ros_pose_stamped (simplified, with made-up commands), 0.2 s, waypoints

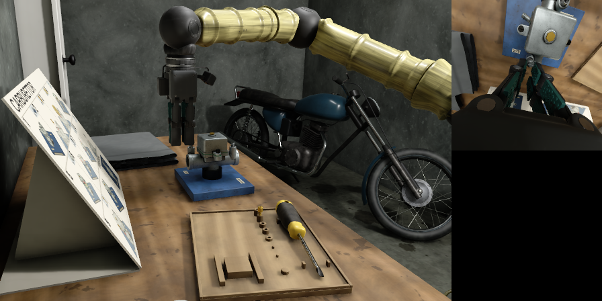R 775 -217 939, 1 0 -100, -23 97 0, 13. Camera 746 655 1164, -8 -96 -28, -100 8 1
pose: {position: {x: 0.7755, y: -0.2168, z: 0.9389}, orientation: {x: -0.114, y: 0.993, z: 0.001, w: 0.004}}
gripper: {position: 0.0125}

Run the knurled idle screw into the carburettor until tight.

pose: {position: {x: 0.7771, y: -0.2228, z: 0.9389}, orientation: {x: 0.031, y: 1.000, z: 0.003, w: 0.003}}
gripper: {position: 0.0186}
